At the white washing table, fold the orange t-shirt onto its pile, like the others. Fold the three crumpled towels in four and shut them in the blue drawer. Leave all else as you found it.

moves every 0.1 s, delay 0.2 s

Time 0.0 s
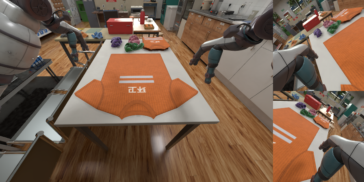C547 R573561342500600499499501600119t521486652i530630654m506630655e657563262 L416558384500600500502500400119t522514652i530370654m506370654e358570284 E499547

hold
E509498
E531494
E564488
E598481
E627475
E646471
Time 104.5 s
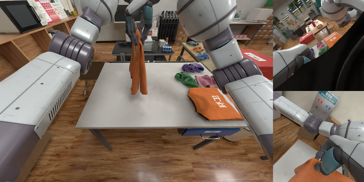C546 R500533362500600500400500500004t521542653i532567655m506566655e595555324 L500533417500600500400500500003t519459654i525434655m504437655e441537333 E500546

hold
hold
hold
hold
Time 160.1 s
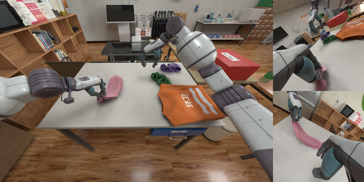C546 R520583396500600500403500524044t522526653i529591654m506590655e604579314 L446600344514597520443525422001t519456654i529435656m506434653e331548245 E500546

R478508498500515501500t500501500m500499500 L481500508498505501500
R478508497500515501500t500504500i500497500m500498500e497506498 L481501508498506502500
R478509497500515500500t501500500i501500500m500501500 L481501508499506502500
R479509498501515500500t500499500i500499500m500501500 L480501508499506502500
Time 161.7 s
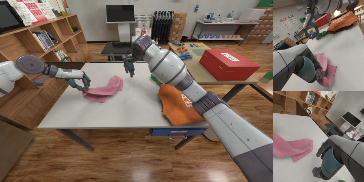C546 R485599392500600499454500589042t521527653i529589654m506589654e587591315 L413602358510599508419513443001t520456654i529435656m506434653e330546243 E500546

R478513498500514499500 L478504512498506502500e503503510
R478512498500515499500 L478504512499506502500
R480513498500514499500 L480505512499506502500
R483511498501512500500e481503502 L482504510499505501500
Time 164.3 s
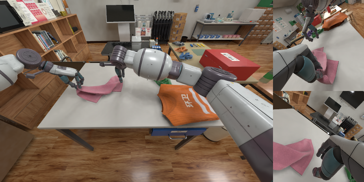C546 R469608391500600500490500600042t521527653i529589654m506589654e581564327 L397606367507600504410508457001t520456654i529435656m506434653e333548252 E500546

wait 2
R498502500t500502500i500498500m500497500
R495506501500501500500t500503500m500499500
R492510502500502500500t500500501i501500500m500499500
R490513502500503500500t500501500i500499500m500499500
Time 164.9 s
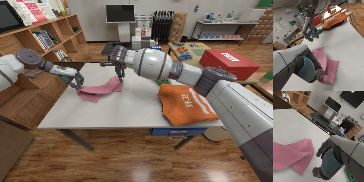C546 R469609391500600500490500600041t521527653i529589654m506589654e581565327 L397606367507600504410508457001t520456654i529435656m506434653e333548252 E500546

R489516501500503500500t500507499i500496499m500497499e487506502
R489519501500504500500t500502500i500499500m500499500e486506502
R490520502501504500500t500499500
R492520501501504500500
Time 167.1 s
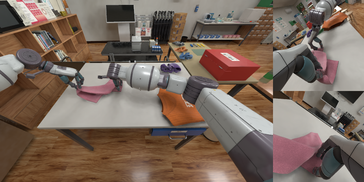C546 R461632392500600500499500600038t521529653i530586654m506587654e571575326 L397606367507600504410508457001t520456654i529435656m506434653e333548251 E500546

R500503501
R500504500
R500504500
R500503500
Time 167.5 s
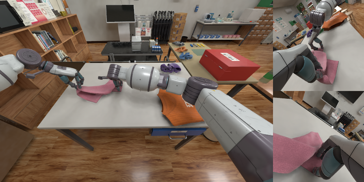C546 R461633392500600500499500600038t521529653i530586654m506587654e571576326 L397606367507600504410508457001t520456654i529435656m506434653e333548252 E500546

R500503500
hold
R500503500
Ri500501501
Rt500501501
Ri500500501m500499500
Rt500505500i500496500m500496500
Rt500507499i500494499
Ri500493499m500495500
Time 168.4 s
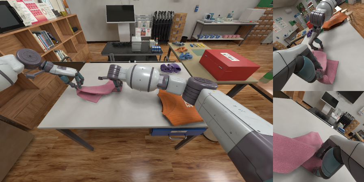C546 R461634392500600500499500600037t521529654i530586655m506587654e571577326 L397606367507600504410508457001t520456654i529435656m506434653e333548252 E500546

R500504500t500505500i500494500m500495500
hold
Rt500503500i500496500m500496500
Rt500505500i500494500m500496500
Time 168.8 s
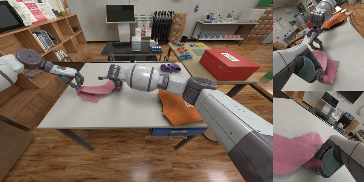C546 R461634392500600500499500600026t521535653i530580654m506581654e571577326 L397606367507600504410508457001t520456654i529435656m506434653e333548252 E500546

Rt500506500i500494500m500496501
Ri500494500m500496501
Rt500506499i500493499m500495500
R500503500t500506500i500493500m500494500
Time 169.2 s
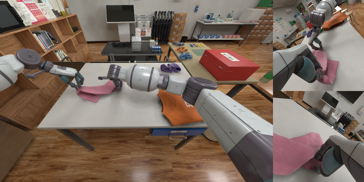C546 R461634392500600500499500600018t521538654i530575655m506577654e571577326 L397606367507600504410508457001t520456654i529435656m506434653e333548252 E500546

Rt500506500i500494500m500494500
Rt501505500i500494500m500495500
R501504499t501506500i500493499m500494500
Rt501507500i500493499m500494500
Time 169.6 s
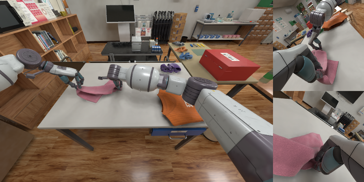C546 R461634393500600500499500600006t521544654i530568655m506570655e571576326 L397606367507600504410508457001t520456654i529435656m506434653e333548252 E500546

Rm500494500
R500504500t500505499i500496499m500497499
R500504500t501516495i500490497m500494497
Rt502527490i499485494m501490495
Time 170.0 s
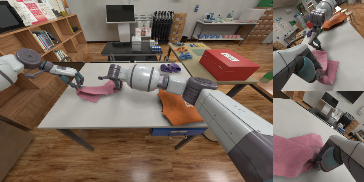C546 R461633392500600500499500600000t521546655i530563655m506566656e571577326 L397606367507600504410508457001t520456654i529435656m506434653e333548252 E500546

Rt503533486i498480491m501488494
Ri498482492
Rt504529488
R501503500
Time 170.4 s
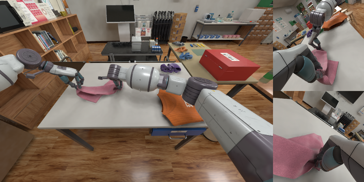C546 R461633392500600500499500600000t520551653i531559654m506562655e571576326 L397606367507600504410508457001t520456654i529435656m506434653e333548252 E500546

Rm501495497
R500503500
R500504500
hold
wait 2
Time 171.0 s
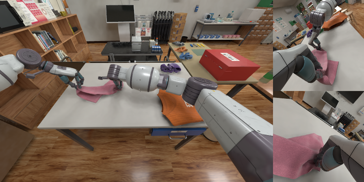C546 R461634392500600500499500600000t520552653i531560654m506559653e571577326 L397606367507600504410508457001t520456654i529435656m506434653e333548252 E500546

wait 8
R501500500 L500498501
R501495500 L500496501
R502489500501500500500 L500493502
R503482500502500500500 L501490502499500501500
R504476499503500500500 L502487504
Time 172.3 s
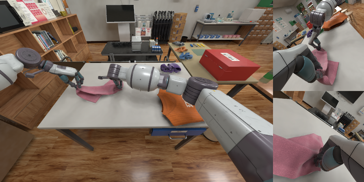C546 R462632392500600500499500600000t520552653i531560654m506560653e571576326 L397605367507600504410508457001t520456654i529435656m506434653e333548251 E500546

R504473499e506487503 L503485505
R506474500502501500500e507485503 L503485507500501501500
R508473501503501500500 L504484509
R510474501504500499500t502499500i498504500m499505501 L506484511499502501500
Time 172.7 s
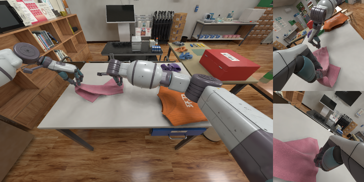C546 R463623392500600503499497600000t520552653i531560654m506560653e573573327 L398599369506600503410507457001t520456654i529435656m506434653e333547253 E500546

R510475501503500500500 L507483513
R511475502503500500500 L508483515
R513475503503500500500t504518493i499489495m501496498e513486501 L507483516500501501500
R514475504503500500500t504519494e513484501 L508482517500502501500
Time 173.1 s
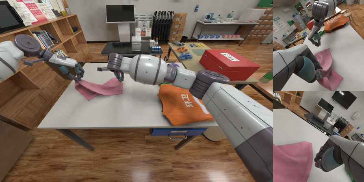C546 R467612393500600508500492600000t520551653i530564655m505564654e577568327 L400593373506600502409506459001t520456654i529435656m506434653e335547259 E500546

R513475504503500500500t503510497i500493498m500497499 L508482518
R513474504503500500500t502501500i500499500m500500501 L509483518500501501500e511494523
R513476504503500500500t501500500i500499500 L508483518499501502500e511492521
R512475504503500500500t501500500i500499500m500501500 L507483517
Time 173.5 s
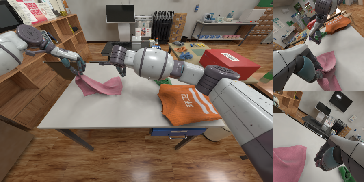C546 R473602395500599513500487599000t520553653i530564655m506563654e583562327 L403585380505600502408505461001t520456654i529435656m506434653e339546267 E500546

R513475505503500499500 L507483516500501501500
R512475505503500499500t501501499i500499499m500500499 L506484515
R511475505502500500500i500499499m500499500 L507483515500501501500
R511475505502500500500t501502499e510486499 L506484515500501501500
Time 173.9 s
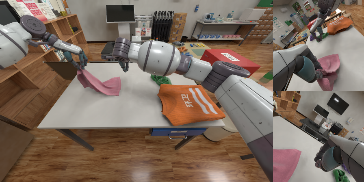C546 R478592397500598517500483598000t520551653i531565655m506564654e587558327 L406579387503600501408504462001t520456654i529435656m506434653e343544275 E500546

R512476506502500500500t501503499i500499499m500499500e510485499 L507484516500501501500
R512476506502500500500e509486499 L506484516500501501500
R511476507i500498500e507488499 L506484515
R511475508502500500500e506488499 L506483515500501501500
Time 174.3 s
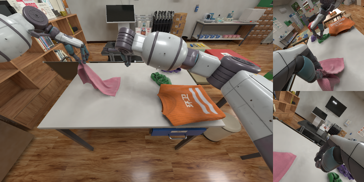C546 R482581399500598520500480598000t520551652i531565654m506564654e591553326 L408572393503600501407503463001t520456654i529435656m506434653e348541282 E500546

R512475508e508489498 L505484515
R512475508502500500500e508489498 L506484515500501502500
R511476508502500500500e508488498 L506484515
R510478508502500500500 L506485514
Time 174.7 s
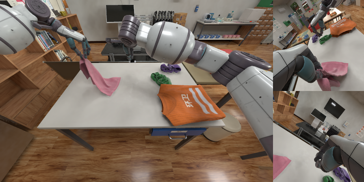C546 R487571402500597523500477597000t520552652i531565655m506564654e594548326 L411566399502600500407502464001t520456654i529435656m506434653e353539290 E500546

R509481507 L504488513500500501500
R506486505501500500500 L502491509
R504491503 L502494506
R502495502 L501496503
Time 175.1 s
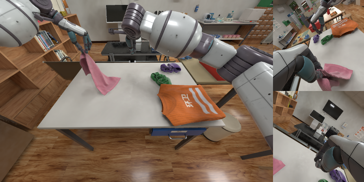C546 R491563405500597525500475597000t520552652i531565655m506564654e596543325 L412560405500600500406500465001t520456654i529435656m506434653e359535296 E500546

hold
hold
R500500500
hold
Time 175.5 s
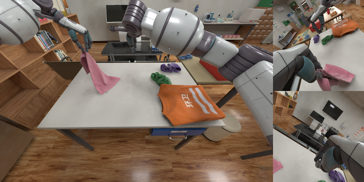C546 R492561406500597525500475597000t520552652i531565655m506564654e596542325 L413559406500600500406500465001t520456654i529435656m506434653e360534297 E500546

hold
hold
hold
hold
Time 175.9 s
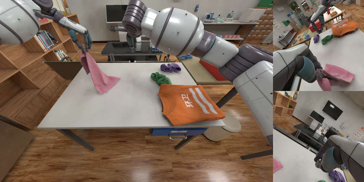C546 R492561406500597525500475597000t520552652i531565655m506564654e596542325 L413559406500600500406500465001t520456654i529435656m506434653e360534297 E500546

hold
hold
hold
hold
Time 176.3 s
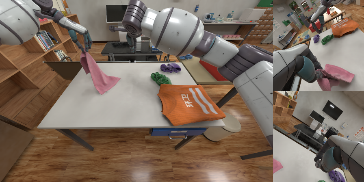C546 R492561406500597525500475597000t520552652i531565655m506564654e597542325 L413559406500600500406500465001t520456654i529435656m506434653e360534297 E500546

hold
hold
hold
hold
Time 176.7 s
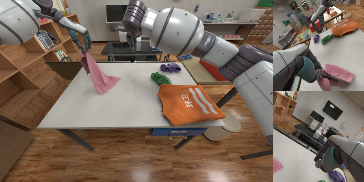C546 R492561406500597525500475597000t520552652i531565655m506564654e596542325 L413559406500600500406500465001t520456654i529435656m506434653e360534297 E500546

hold
hold
hold
hold
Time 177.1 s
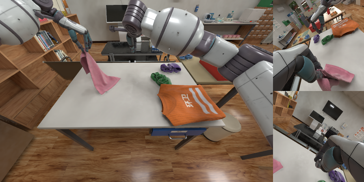C546 R492561406500597525500475597000t520552652i531565655m506564654e596542325 L413559406500600500406500465001t520456654i529435656m506434653e360534297 E500546

hold
hold
hold
hold
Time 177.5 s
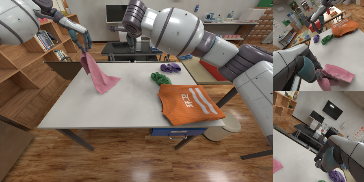C546 R492561406500597525500475597000t520552652i531565655m506564654e597542325 L413559406500600500406500465001t520456654i529435656m506434653e360534297 E500546

hold
hold
hold
hold
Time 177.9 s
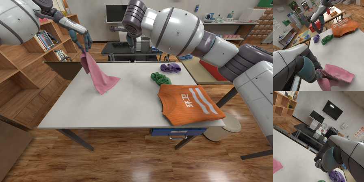C546 R492561406500597525500475597000t520552652i531565655m506564654e596542325 L413559406500600500406500465001t520456654i529435656m506434653e360534297 E500546

Ri500499499
hold
hold
hold
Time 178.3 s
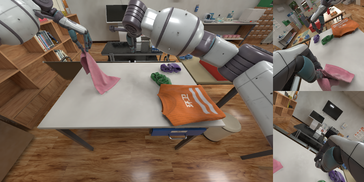C546 R492561406500597525500475597000t520552652i531565655m506564654e596542325 L413559406500600500406500465001t520456654i529435656m506434653e360534297 E500546

hold
R497501499500498500500t501502500 L497501500500501500500
R492503497500495500500t501494501i500506501m500507501 L494503500
R487506494499492500500t501479502i501518502m500518502 L490505500500501499500
R483508491498490499500t501471500i501524501m500529500e498502501 L486506499500501499500e497500497
R478510490498488499500t500474500i499524500m500523500e497502501 L483508498500502499500e495501495
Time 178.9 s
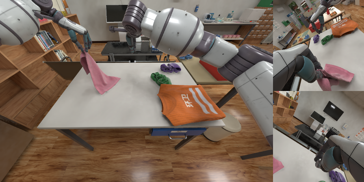C546 R490561406499597525497475597000t520551653i531566655m506565654e596543325 L412559406500600500406500466001t520456654i529435656m506434653e360535297 E500546

R475511488498486499500t500486499m500514499 L481510497e495503496
R475514488497485499500i498507499 L480512497500502500500e495505495
R475514489497485500500 L479511498500502500500e496504496
R475514490497485500500t501500500m500501500 L480512498500502499500e496505496
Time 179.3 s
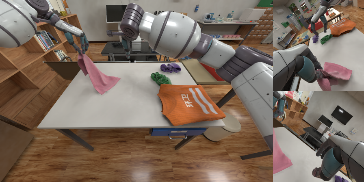C546 R482565402497597523481477595050t521522653i531593656m506592655e595544326 L406562405501600500405501468001t520456654i529435656m506434653e358536296 E500546

R475513490498485500500 L480512497500502499500e495506493
R476515489498485500500 L479514496e495507494
R476516490498485500500 L479513496500502500500e495504493
R477516491497485499500 L479513497501502500500
